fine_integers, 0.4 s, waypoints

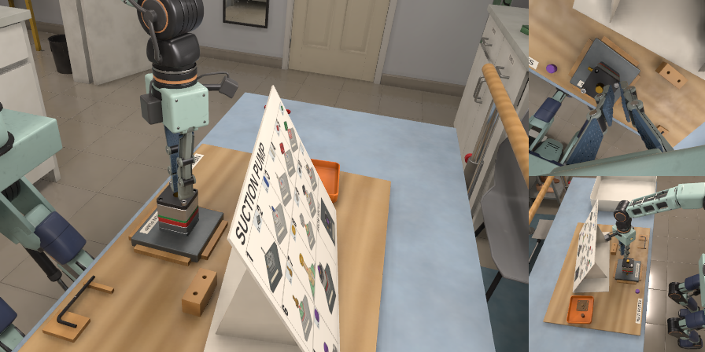R 500 -29 149, 1 1 -100, 77 -64 0, 14. Base. Camera 778 -587 569, -20 82 -54, 96 27 6
49964,-2860,14906,-28385,-13349,-148,1370,0,0,0

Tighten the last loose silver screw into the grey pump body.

49288,-2182,15251,-20812,-23551,-153,1369,-1,2,1
